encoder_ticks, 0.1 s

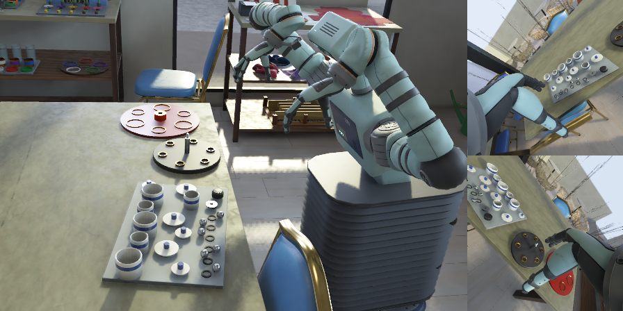R joints 145 70 -69 124 -123 121 -134, 451 -96 273, 0 0 -100, 100 0 0, 81, tips 13 -10 103, 18 89 104, 3 90 105. L joints 98 103 -18 112 150 -132 90, 456 336 325, 0 0 -100, -100 0 0, 81, tips 13 10 103, 18 -89 104, 3 -90 105. Torso joints 65. Base. Camera 876 1229 765, -24 -84 -48, -97 24 7
3697,2840,1267,3462,651,3420,526,81,13,-10,103,18,89,104,3,90,105,3162,3223,1844,3325,3758,546,3077,81,13,10,103,18,-89,104,3,-90,105,65,0,0,2048

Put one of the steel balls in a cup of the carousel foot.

3697,2839,1266,3461,651,3420,526,81,13,-10,103,18,89,104,3,90,105,3162,3223,1843,3323,3759,545,3076,81,13,10,103,18,-89,104,3,-90,105,65,0,0,2048
